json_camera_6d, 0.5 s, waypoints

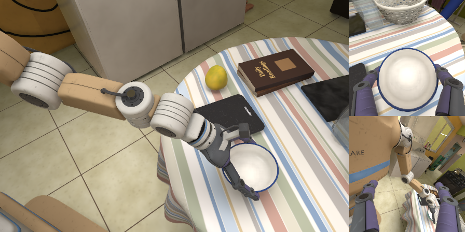R -337 50 168, 1 -56 83, 86 -42 -30, 126, tips 0 -74 146, 0 74 147. L 175 113 581, 76 48 44, -15 78 -61, 111, tips 0 66 146, 0 -61 147. Camera 1228, -10 -62 -78
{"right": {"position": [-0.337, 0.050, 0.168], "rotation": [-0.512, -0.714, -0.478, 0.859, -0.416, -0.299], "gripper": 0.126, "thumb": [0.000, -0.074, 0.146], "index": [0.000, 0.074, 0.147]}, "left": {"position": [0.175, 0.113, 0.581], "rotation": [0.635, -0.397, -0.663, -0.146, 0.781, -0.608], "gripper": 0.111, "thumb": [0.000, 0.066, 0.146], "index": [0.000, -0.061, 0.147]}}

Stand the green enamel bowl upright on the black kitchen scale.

{"right": {"position": [-0.337, 0.050, 0.168], "rotation": [-0.513, -0.713, -0.478, 0.858, -0.416, -0.300], "gripper": 0.126, "thumb": [0.000, -0.074, 0.146], "index": [0.000, 0.074, 0.147]}, "left": {"position": [0.160, 0.005, 0.658], "rotation": [0.641, -0.500, -0.582, 0.040, 0.779, -0.625], "gripper": 0.096, "thumb": [0.000, 0.047, 0.149], "index": [0.000, -0.030, 0.147]}}
